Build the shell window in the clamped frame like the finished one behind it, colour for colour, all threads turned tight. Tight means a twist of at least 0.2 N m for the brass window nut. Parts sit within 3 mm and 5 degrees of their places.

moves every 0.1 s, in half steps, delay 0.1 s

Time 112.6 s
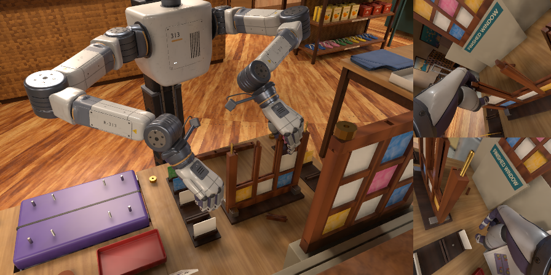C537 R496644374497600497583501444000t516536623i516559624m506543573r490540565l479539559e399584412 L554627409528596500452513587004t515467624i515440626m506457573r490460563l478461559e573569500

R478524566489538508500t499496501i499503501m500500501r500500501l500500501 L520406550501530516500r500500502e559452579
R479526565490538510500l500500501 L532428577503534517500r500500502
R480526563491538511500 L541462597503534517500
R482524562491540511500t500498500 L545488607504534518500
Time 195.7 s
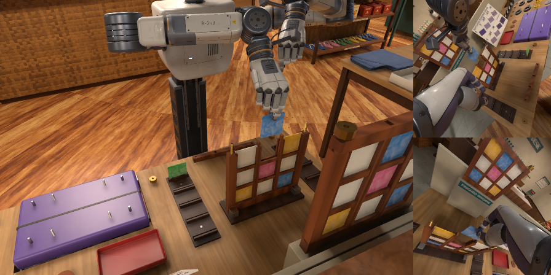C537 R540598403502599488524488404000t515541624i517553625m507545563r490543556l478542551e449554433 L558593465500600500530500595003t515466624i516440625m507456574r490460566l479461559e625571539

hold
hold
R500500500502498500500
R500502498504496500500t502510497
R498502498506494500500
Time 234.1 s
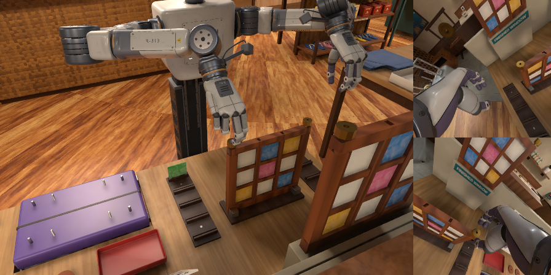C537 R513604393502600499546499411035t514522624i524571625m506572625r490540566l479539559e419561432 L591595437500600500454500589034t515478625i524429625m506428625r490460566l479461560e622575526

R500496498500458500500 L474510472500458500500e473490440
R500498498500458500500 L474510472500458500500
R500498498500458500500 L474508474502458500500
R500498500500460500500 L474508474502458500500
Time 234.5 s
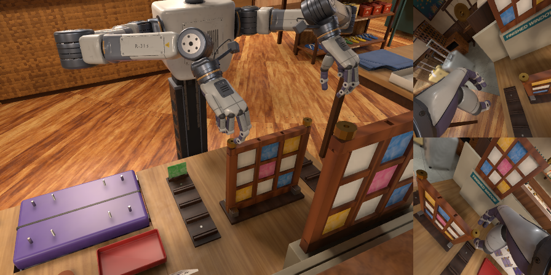C537 R513603392502600500568499427035t514522624i524571625m506572625r490540566l479539559e416564432 L586597431500600500431500572034t515478625i524428625m506428625r490460566l479461560e616573514

R500496500500458500500 L472508474500458500500e463480445
R500498500500458500500 L472510474500458500500e460464449
R500498500500458500500 L472508474500458498500e458450455
R500498500500460500500 L472510474500458500500e452446456
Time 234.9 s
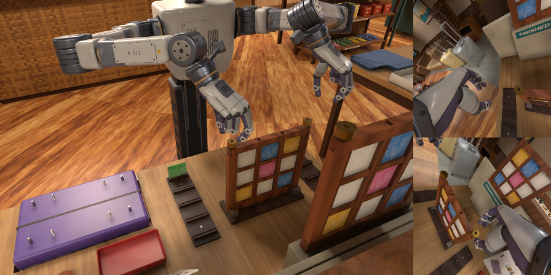C537 R513603392501600500586499449035t514522624i524571625m506572625r490540566l479539559e415567432 L581599426500600501413500550034t515478625i524428625m506428625r490460566l479461560e608567504

R500498500500460500500 L472508474500458500500e450448460
R500498500500458500500 L472510474500458500500e444452458
R500500500500458500500 L472508476500458500500e440456457
R500502500500458500500 L472510476500458500500e436458459
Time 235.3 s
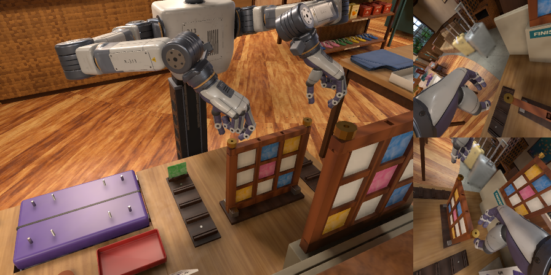C537 R513602392501600501597499474035t514522624i524571625m506572625r490540566l479539559e417570431 L575601422500600500403500524034t515478625i524428625m506428625r490460566l479461560e598557496

R500504500500458500500 L472510476500460500500e435462461
R500504500500458502500 L472512476500460500500e431468462
R500502500498458502500 L472512476500458500500e429474462
R502504500498458500500 L474512478500460500500e433492461
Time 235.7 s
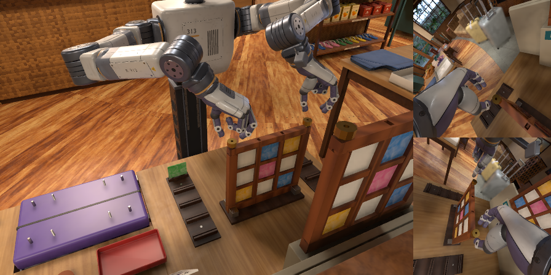C537 R513603392500600501600500502035t514522624i524571625m506572625r490540566l479539559e421573430 L570603417500600500400500496034t515478625i524428625m506428625r490460566l479461560e585551488

R502502498500460500500 L476512480500464500500e443508465
R500504498500460500500 L485510487500478500500
R500502500500458500500
R500504502500458500500
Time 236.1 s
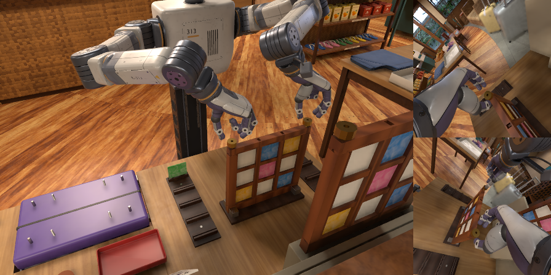C537 R513604392501600501595499530035t514522624i524571625m506572625r490540566l479539559e428574428 L567605414500600500402500479034t515478625i524428625m506428625r490460566l479461560e577552484

R502502502500458502500
R502502500498458502500
R502502500498458500500
R500502498500460500500
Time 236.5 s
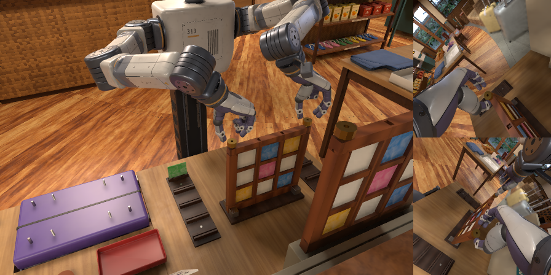C537 R514604392500600500583500555035t514522624i524571625m506572625r490540566l479539559e437575428 L567604414500600500402500479034t515478625i524428625m506428625r490460566l479461560e577552484

R500504498500462500500e548490502
R500502500500474500500
hold
hold
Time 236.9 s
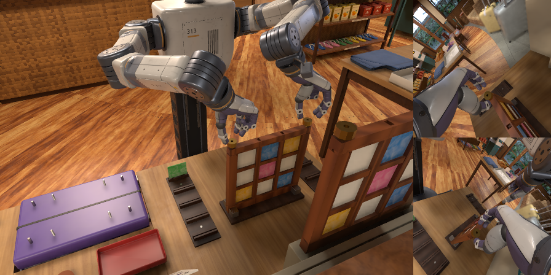C537 R514604392500600500572500570035t514522624i524571625m506572625r490540566l479539559e444574428 L567604414500600500402500479034t515478625i524428625m506428625r490460566l479461560e577552484

hold
R500518500 L500516500
R500534500t501504500i500496500m500496500 L500532500t500493500i500505500m500505500
R500534498500500502500 L502534500
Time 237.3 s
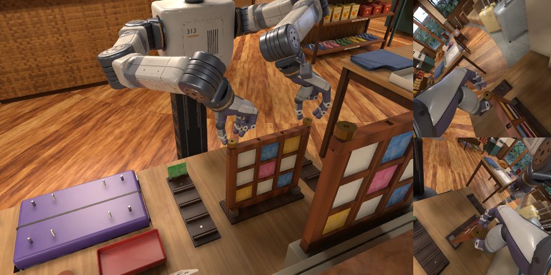C537 R513607392500600500572500569033t514522624i524571625m506571625r490540566l479539559e443575428 L567607414500600500402500479033t515477625i524429625m506429625r490460566l479461560e578553483

R500520498i500496500m500496500 L500522498t500493500i500505500m500505500
Rt500503500i500496500m500496500 Lt500494500i500505500m500505500
Ri500496500m500496500 Lt500500499i500505500m500505500
R500500500t500502500i500496500m500496500 Li500505500m500505500
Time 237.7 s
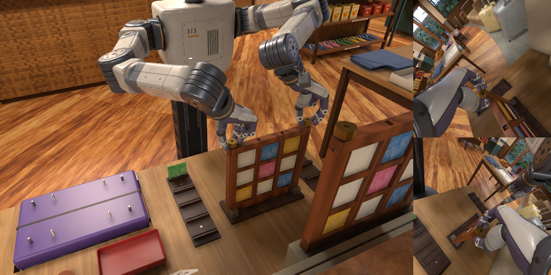C537 R513610392500600500572500569024t515527624i524565625m506566625r490540566l479539559e443576428 L567610414500600500402500479020t515471625i524436625m506436625r490460566l479461560e578555483

Rt500503500i500496500m500496500 Lm500505500
Ri500498500m500496500 Li499500500m500505500
Rt500503500i500501500m500495500 Lt500498500i499502500m500501500
Rt500499500i500499500m501500500 Lt501492499i499503499m500502499r500500499l500500499
Rt500505499i499496499m500498499r500500499l500500499 Lt501487497i499506498m500504497r500500497l501500497
